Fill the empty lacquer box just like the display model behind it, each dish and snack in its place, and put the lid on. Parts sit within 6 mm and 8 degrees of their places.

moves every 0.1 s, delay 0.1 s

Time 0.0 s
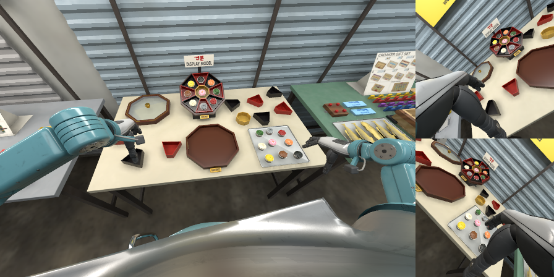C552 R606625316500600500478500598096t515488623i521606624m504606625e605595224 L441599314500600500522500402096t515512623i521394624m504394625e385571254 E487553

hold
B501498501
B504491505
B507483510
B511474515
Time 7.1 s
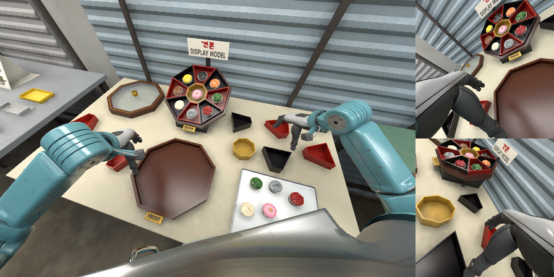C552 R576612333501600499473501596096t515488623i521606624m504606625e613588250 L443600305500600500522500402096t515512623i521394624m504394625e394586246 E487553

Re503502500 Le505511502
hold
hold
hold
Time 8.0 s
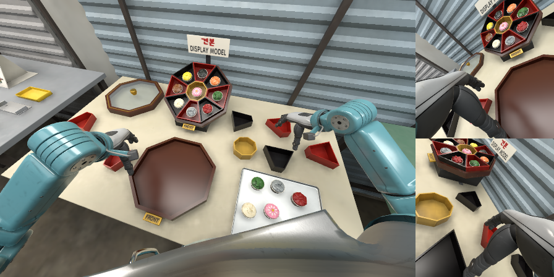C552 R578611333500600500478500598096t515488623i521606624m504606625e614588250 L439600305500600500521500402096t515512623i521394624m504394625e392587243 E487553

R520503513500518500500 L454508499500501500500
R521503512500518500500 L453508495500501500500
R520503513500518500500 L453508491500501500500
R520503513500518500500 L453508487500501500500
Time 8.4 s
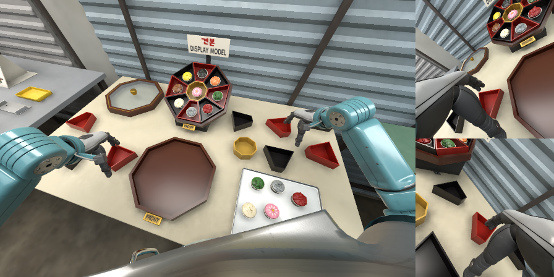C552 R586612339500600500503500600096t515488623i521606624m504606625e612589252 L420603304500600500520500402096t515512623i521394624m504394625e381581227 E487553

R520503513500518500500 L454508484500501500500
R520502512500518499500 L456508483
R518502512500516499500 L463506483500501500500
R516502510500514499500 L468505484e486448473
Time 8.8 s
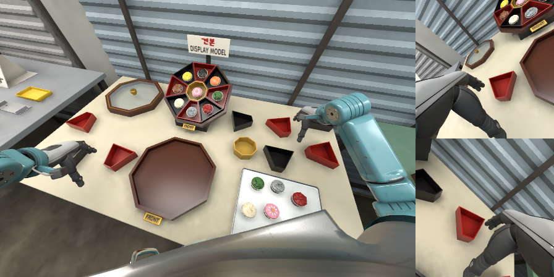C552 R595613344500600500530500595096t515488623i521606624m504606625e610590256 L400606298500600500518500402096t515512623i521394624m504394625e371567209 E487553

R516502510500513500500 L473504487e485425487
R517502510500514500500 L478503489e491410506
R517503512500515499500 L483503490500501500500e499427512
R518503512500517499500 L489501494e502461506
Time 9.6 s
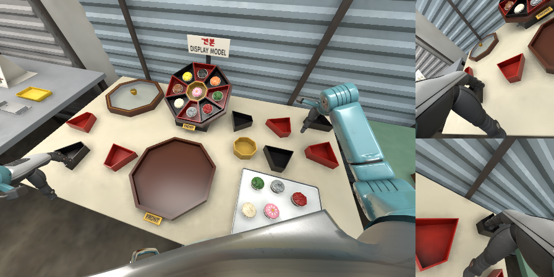C552 R610615354499600499570501571096t515488623i521606624m504606625e604590268 L385609290500600500517500401096t515512623i521394624m504394625e367527205 E487553

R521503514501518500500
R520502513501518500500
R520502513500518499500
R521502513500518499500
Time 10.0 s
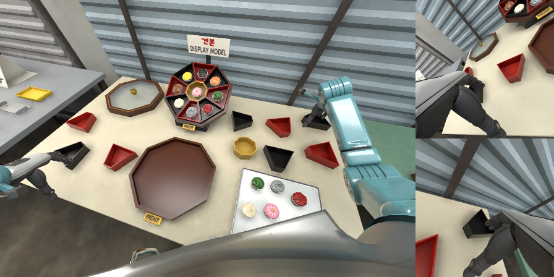C552 R619616360499600500587501549096t515488623i521606624m504606625e600588277 L385609290500600500517500401096t515512623i521394624m504394625e366527205 E487553

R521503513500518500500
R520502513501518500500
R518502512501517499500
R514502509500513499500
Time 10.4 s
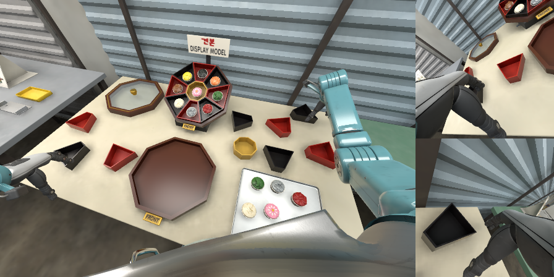C552 R628617365499600500597501524096t515488623i521606624m504606625e596582288 L385609290500600500517500401096t515512623i521394624m504394625e366527205 E487553

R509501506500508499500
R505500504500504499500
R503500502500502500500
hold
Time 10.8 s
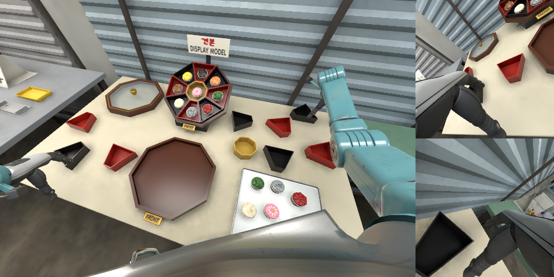C552 R633617368500600499600500510096t515488623i521606624m504606625e593576294 L385609290500600500517500401096t515512623i521394624m504394625e366527205 E487553

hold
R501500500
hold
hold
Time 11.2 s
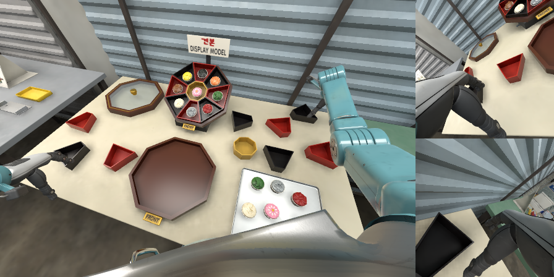C552 R633618369499600499600501509096t515488623i521606624m504606625e593576295 L385609290500600500517500401096t515512623i521394624m504394625e366527205 E487553

hold
R498495501500497499500t500505501i500495501m500495500
R497491501501492498500t500510501i500490501m500489500
R495493502501487498500t500511501i500488501m500488500
R494499502500485497500t500513500i500488500m500488500
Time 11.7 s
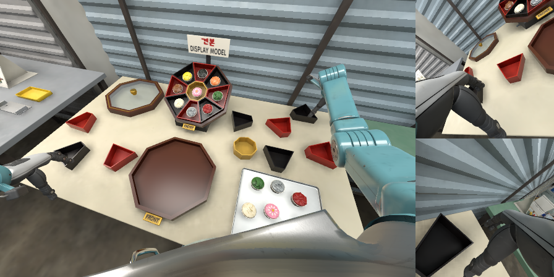C552 R633616369501600500599500513096t515491624i521602625m504603625e594577293 L385609290500600500517500401096t515512623i521394624m504394625e366527205 E487553

R493502502501483497500t500512500i500489500m500488500
R493502502501483497500t500512500i500489500m500488500
R493502502501483497500t500513500i500489500m500488500
R493502503502483498500t500511500i500489500m500488500
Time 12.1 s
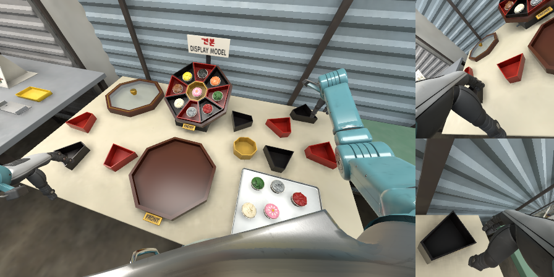C552 R630615370505600502592494538061t515508624i521584626m504585625e597581287 L385609290500600500517500401096t515512623i521394624m504394625e366527205 E487553

R494502502502483498500t500510500i500488500m500488500
R494502502502483497500t500509500i500489500m500489500
R493502502502483498500t500508500i500494500m500495500e513503485
R493502502502483498500t500503500i500496500m500496500e513501485
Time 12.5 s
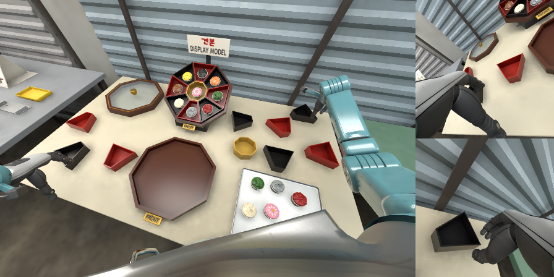C552 R627616371509599506579489560033t515521625i521570626m504570625e600585281 L385609290500600500517500401096t515512623i521394624m504394625e366527205 E487553

R494502502503483498500m500499500
R494502502503483498500t500503499i500496499m500497499
R494502502503483499500t500502500i500500499m500499500
R494502502503483499500i500501500
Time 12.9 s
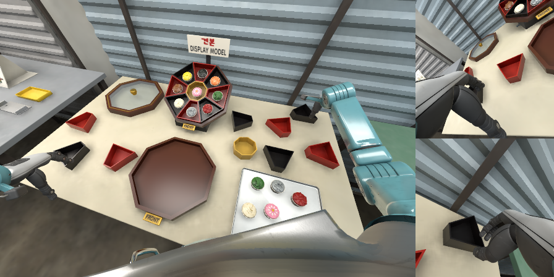C552 R624617372510599512561484578025t515526624i521565625m504567625e606585275 L385608290500600500517500401096t515512623i521394624m504394625e366527205 E487553

R494502502503483499500
R494503502503484499500
R496502502502486499500
R497501501502489499500
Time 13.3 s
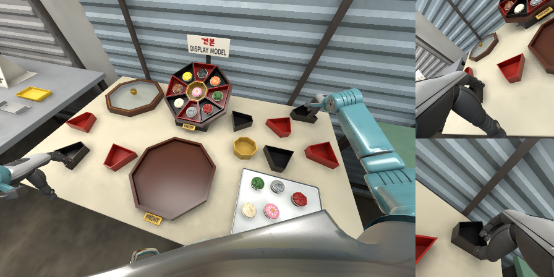C552 R622618373508598518542481589024t515527624i521566625m504566625e609584270 L385609290500600500517500401096t515512623i521394624m504394625e366527205 E487553

R498501501501493500500
R499500501501497500500
hold
R499501500500499501500
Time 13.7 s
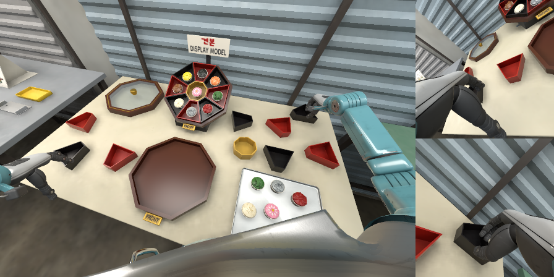C552 R621618374507598521528478593024t515527625i521567625m504566625e611583269 L385608290500600500517500401096t515512623i521394624m504394625e366527205 E487553

hold
R500500500500500500500
hold
hold
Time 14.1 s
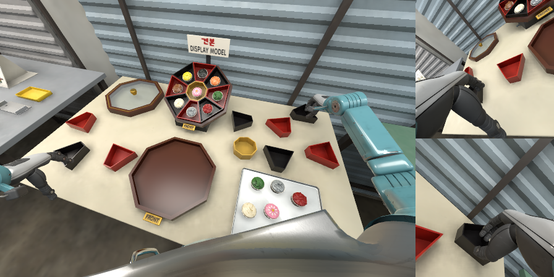C552 R620618374506598521528478593024t515527625i521567625m504566625e611583268 L385608290500600500517500401096t515512623i521394624m504394625e366527205 E487553

R501508500
R501515501
R500518501
R500517500t500503500i500497500m500497500
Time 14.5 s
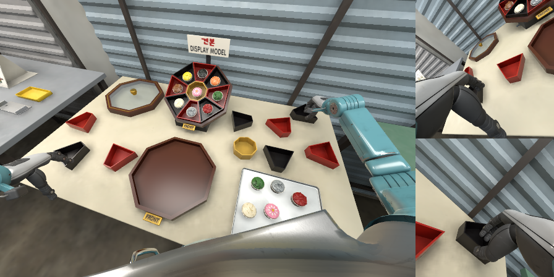C552 R621622374506598521528478593024t515527625i521566625m504566625e610584269 L385608290500600500517500401096t515512623i521394624m504394625e366527205 E487553

R500513499t500505500i500495500m500495500
R500508500t500505500i500495500m500495500
R500503500t500505500i500494500m500495500
R500501500t500505500i500494500m500495500
